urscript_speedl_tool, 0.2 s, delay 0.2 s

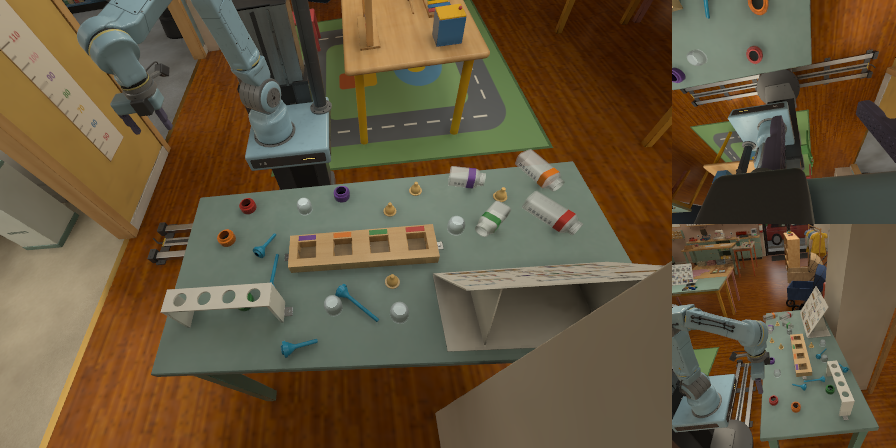R -484 467 649, 0 100 1, -100 0 -5, 72. Base. Camera 806, -11 82 56, 99 13 0

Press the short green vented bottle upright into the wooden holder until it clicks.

speedl(in_tool([-0.029, -0.207, -0.080, -0.03, -0.07, -0.22]), a=5)
rq_move(0)
set_base([0.000, 0.000, 0.00])
